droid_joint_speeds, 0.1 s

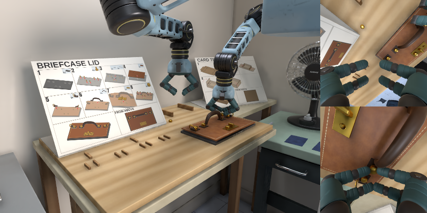R joints 80 23 -125 111 -120 66 -111, 336 -98 47, 8 -12 -99, 87 50 0, 10, tips 19 -13 108, 19 13 108, -19 6 108, -19 -7 108. L joints 65 38 -86 113 -113 87 -67, 391 100 149, 0 0 -100, -78 -62 0, 19, tips 19 18 109, 19 -18 109, -19 -18 109, -19 18 109. Torso joints 830. Base. Camera -135 660 314, 72 -64 -26, -67 -75 -1

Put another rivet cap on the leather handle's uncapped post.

[-0.05, -0.02, -0.02, -0.06, -0.03, -0.03, 0.00, 1.00, 0.000, 0.000, 0.000, 0.000, 0.000, 0.000, 0.000, 0.000, 0.000, 0.000, 0.000, 0.000, 0.00, 0.00, 0.00, 0.00, 0.00, 0.00, 0.00, 0.83, 0.000, 0.000, 0.000, 0.000, 0.000, 0.000, 0.000, 0.000, 0.000, 0.000, 0.000, 0.000, 0.000, 0.000, 0.000, 0.00]
